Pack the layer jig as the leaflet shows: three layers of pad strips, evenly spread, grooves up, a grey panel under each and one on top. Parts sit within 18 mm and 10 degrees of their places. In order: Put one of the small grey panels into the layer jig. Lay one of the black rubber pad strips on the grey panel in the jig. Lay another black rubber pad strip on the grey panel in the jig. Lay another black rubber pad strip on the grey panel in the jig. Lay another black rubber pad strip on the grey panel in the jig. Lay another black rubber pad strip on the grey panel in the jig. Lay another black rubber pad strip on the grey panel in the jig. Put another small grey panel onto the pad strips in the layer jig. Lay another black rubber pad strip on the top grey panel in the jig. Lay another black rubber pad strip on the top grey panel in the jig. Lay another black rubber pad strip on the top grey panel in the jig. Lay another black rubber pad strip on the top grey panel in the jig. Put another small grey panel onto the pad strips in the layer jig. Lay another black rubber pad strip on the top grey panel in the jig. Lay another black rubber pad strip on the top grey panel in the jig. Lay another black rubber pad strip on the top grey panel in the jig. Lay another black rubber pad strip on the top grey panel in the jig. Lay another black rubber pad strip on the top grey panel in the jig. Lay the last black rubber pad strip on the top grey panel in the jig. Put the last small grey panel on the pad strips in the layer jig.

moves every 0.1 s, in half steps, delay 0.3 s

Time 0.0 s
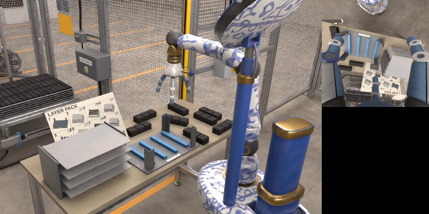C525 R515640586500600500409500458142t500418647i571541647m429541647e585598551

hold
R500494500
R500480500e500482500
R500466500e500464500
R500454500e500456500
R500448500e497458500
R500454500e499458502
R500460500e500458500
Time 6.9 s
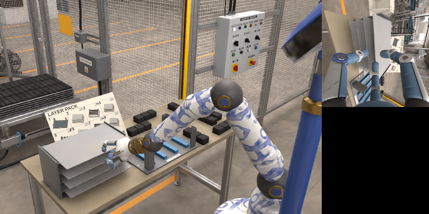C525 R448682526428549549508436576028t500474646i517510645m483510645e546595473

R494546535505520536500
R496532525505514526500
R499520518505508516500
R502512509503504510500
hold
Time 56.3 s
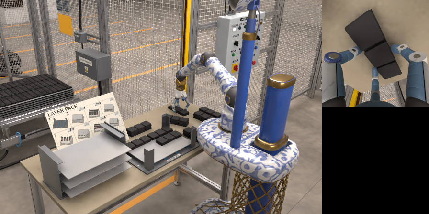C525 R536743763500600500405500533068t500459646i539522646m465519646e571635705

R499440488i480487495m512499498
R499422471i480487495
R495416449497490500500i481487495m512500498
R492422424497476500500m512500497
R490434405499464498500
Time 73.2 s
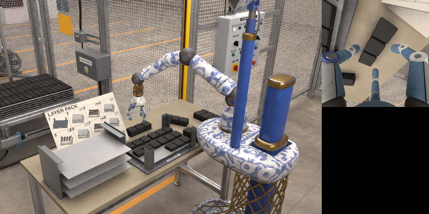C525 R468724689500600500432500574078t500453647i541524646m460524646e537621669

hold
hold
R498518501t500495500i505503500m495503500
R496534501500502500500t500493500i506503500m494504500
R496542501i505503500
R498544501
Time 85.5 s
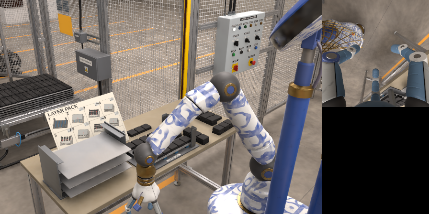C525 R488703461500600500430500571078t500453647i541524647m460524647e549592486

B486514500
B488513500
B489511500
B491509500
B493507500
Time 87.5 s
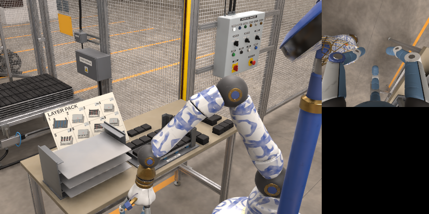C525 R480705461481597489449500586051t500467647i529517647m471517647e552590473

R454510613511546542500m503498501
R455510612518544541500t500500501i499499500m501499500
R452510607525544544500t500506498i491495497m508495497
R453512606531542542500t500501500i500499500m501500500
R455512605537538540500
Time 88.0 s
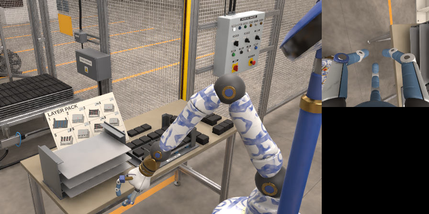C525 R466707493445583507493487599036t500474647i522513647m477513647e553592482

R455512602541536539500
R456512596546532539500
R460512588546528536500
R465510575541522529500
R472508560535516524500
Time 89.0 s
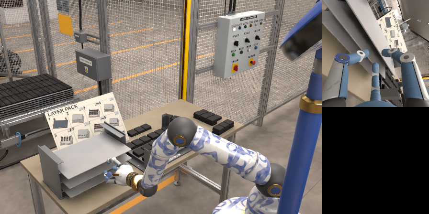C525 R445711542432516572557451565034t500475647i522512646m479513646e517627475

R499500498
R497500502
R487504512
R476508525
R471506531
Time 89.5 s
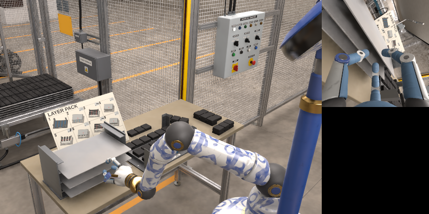C525 R445711543432512573559450563034t500475647i522512646m479513646e515630475

R471504531
R474502529
R476498525
R481498521
R484498519
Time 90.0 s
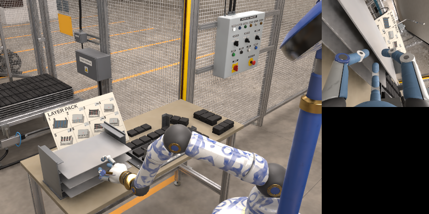C525 R438712550433512573560450563034t500475647i522512646m479513646e514635478

R490500510
hold
hold
hold
Rt500504500i491496500m505497500
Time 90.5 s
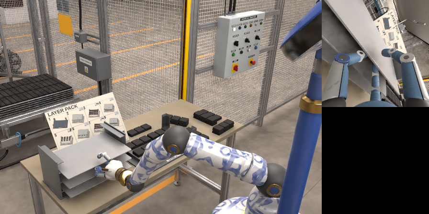C525 R433712554432512573559450563034t500475647i522512646m479513646e514638481

Ri485492494
Rt500503500i482490491
Ri483490490
Ri484491488
Ri485491487
Ri485492487m503500500
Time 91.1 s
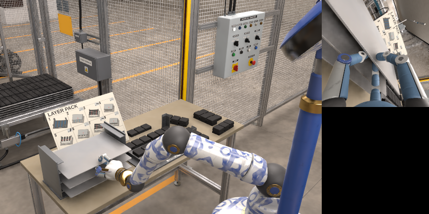C525 R433712554432512573559450563017t500479647i507504641m483510646e514638481

Rt500503499i485492487m505502500
Rt500504499i485492487m507503500
Rt500506498m509504499
Rt500508497m510505497
hold
R502498499
R510488493
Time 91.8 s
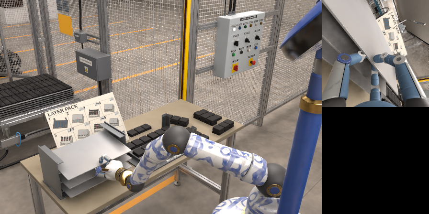C525 R433712554432512573559450563015t500478647i503502638m482509648e514638481

R519478481
R534480462
R552490442t500500499m503500498
R567496426m504500497
R577498419t500501500m507500497e509466454
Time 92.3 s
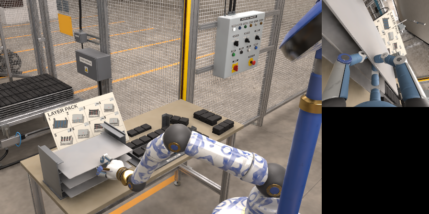C525 R436710552432512573559450564014t500479647i503503638m482510648e515635480

R579498418t500503500m510503497e507472452
R574498421t500506499m513505497e508478457
R563496437t500509498m516507496e508484464
R553492454
R542480477
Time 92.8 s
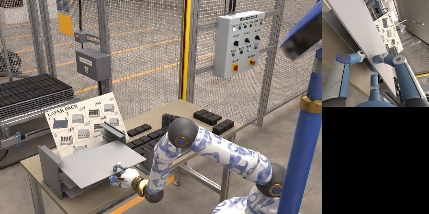C525 R452709535432513572559450564015t500476647i502501637m480507646e518624470

R540470503501500502500t500501499m502500500
R550470535t500501498m503499500
R564478560t500501496m506499499
R576488573t500504496m511502498
R586496581t500506496m515506496
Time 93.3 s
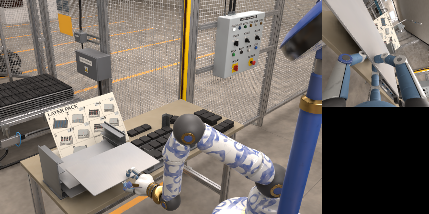C525 R468705523432513572559451564015t500478648i503503637m481510647e522617465

R589500584t500509498m517507495
R589500584e503516562
R589500584e504518564
R587500582e510522572
R590500583e517524577
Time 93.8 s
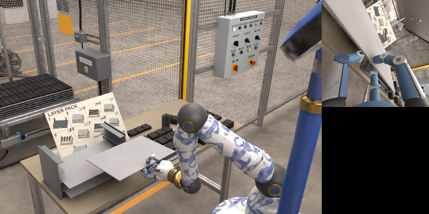C525 R490702542432512572559451564015t500477645i502502637m481508647e525615479

R590500583e519526577
R589498584e525526576
R585500586e530528575
R574500595e533528572
R559500601e534528564
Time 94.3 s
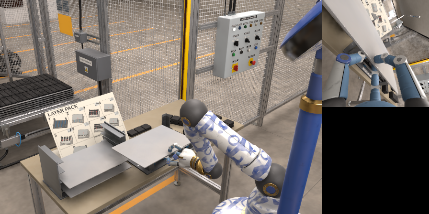C525 R514702565432512572559451564015t500478646i503503637m482509647e529621499

R531502604e528526549
R501504606e519526536
R467504601e507522522
R447504591e499522513
R443504571e495520506
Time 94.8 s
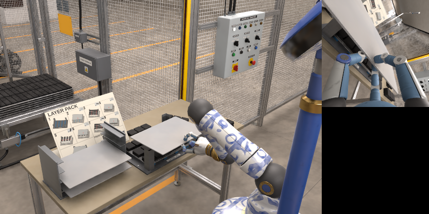C525 R531702592432512572559450564015t500478646i503503637m482509647e537629517

R450502557e495516504
R462500540e496512501
R472500526
R483498510
R494498502
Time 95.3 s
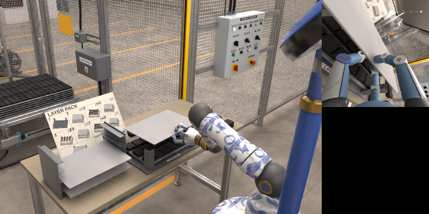C525 R520704615432512572559450564015t500478646i503503637m482509647e538636522

hold
hold
R497516500500504500500
R497534500499508498500
R499542498
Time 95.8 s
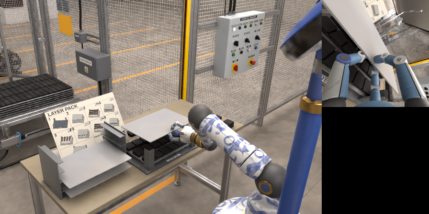C525 R516704618432512572559450564015t500478646i503503637m482509647e538637522

R499542498497502500500
R500542500496500498500e495528506
R500544500496500495500e494530505
R502548499496500495500e495534506
R502552499494500495500
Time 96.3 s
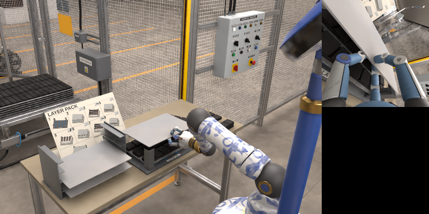C525 R516713618435514575561451562015t500478646i503503637m482509647e537642523

R500544500
R500530500
R502516499
hold
hold
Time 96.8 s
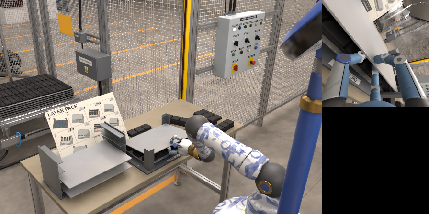C525 R516726618435520574559451565015t500478646i503503637m482509647e536650525

hold
Rt500502501i511506503m503500499
Rt500503501i509505501m504501498
Ri508505499m505500497
Rt500501500i509505500
Rt500499500i512507503m501500499
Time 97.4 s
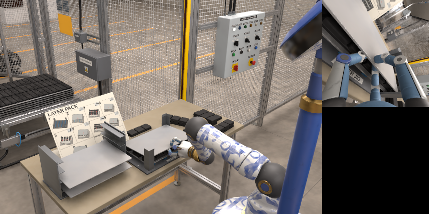C525 R516728618436520574559451564015t500478647i504503637m482510647e536652525

Ri512507504m498500501
Rm495500502
Rm494501504
Rt500499499i501501501m494501504
Rm500500501
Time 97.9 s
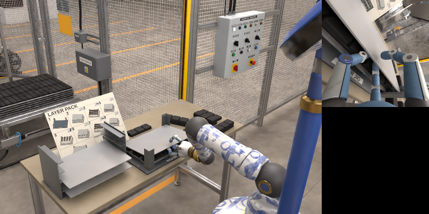C525 R516728618436520574559451564025t500480647i520513640m486509645e536652525

Rt500499499m503499499
Rt500499499m504499498
R502500499t500500499
R507498492t500501500
R512496486
R514496485t500501501
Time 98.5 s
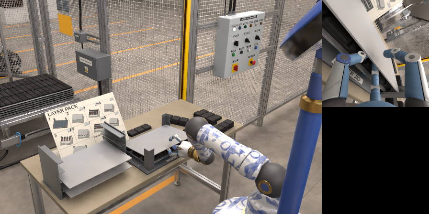C525 R516728618436520574559451564031t500478646i524515642m482509648e536652525

R512500486
R512510489
R510516490
R509518491
R507518492
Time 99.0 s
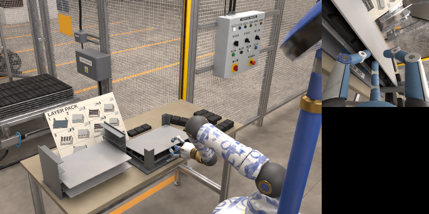C525 R519728615436520574559451564030t500479647i524515642m483509647e536650525

R511512487m501501499e497512500
R517504480m502501499e495506496
R526494471i499499502m501501499
R534484465i499499504
R538468460i499498503m499500500
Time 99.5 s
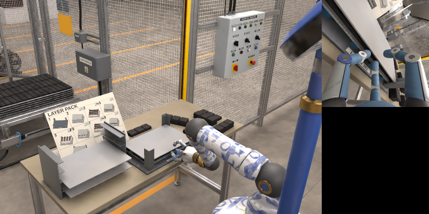C525 R522732611436520574559451564029t500479647i524515642m484509647e536654526

R538458464499502498500i499499503
R542462489498518487500e487450472
R546472516496534474500e475444456
R550476525492544466500
R559472526486548463500
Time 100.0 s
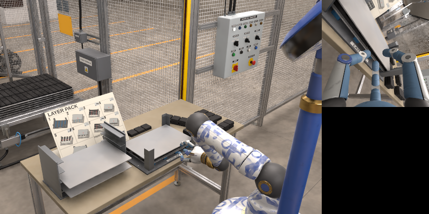C525 R532725603438522576560450563028t500479647i523514646m484510646e536647524

R563470518478550464500
R564470510471548467500
R563470501462546471500
R561468495455542476500
R558468485448536483500
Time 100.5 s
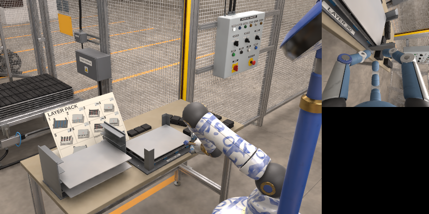C525 R548719608482545587564438545028t500479647i523514647m483510646e532630511

R553468478443530490500
R547466473439524495500
R539462469438516503500
R530462466439508512500
R522468466441500518500
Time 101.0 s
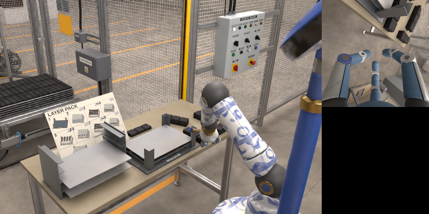C525 R565712604517580558569449550028t500479647i523514647m483510646e547608508

R515474469450496519500
R510480473460494519500
R506486478470494517500
R505492486479496513500
R502496493
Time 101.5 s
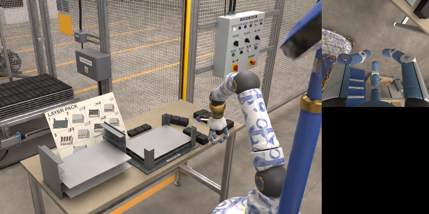C525 R571705593508599512574486565028t500479647i523514647m483510646e575601516

hold
hold
hold
hold
B503498500
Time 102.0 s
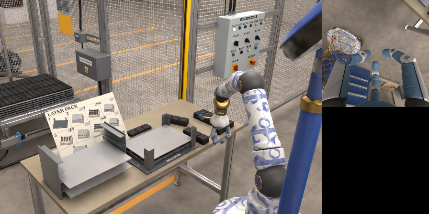C525 R572703590500600500573500568028t500479647i523514647m483510646e580602519

B508494500
B514491500
B520487500
B526483500
B530480500
B534478499
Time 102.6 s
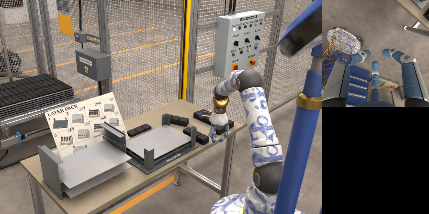C525 R571703596500600500573500568028t500479647i523514647m483510646e580602523

B537475499
B541473500
B543472500
B543472500
B543471500
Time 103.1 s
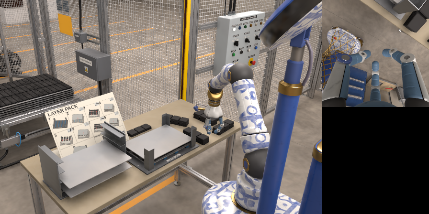C525 R567703617500600500573500568028t500479647i523514647m483510646e576602544

B543472499
B541473499
B539474500
B536476500
B532479500
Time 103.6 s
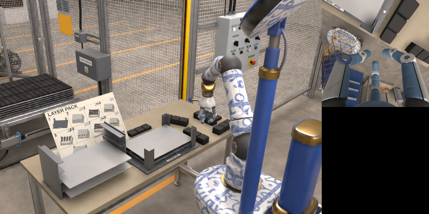C525 R563704645500600500574500568028t500479647i523514647m483510646e572602572

B527482500
B522486500
B516489500
B510493500
B505497500
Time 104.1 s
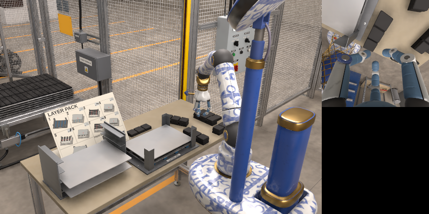C525 R559704666500600500573500568028t500479647i523514647m483510646e568602594

hold
hold
hold
hold
hold
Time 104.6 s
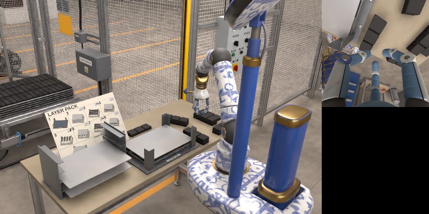C525 R558703671500600500573500568028t500479647i523514647m483510646e567602600

R500518500t500494500m493504500
R499540498t500488500i505502500m489506500
R499560498t500484500i510505500m485508500
R499570498t500483500i514508500m484509501
R499568498t500483500i516509500m484510501
R497558500t500483500i516509500m484509500
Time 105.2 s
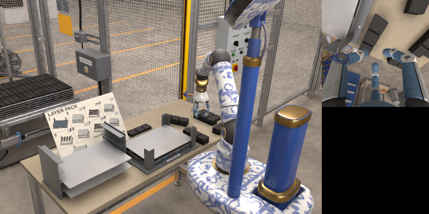C525 R558709670500600500573500568041t500471647i525515647m476514646e567604601

R499542498
R500528500
R500514500
hold
hold
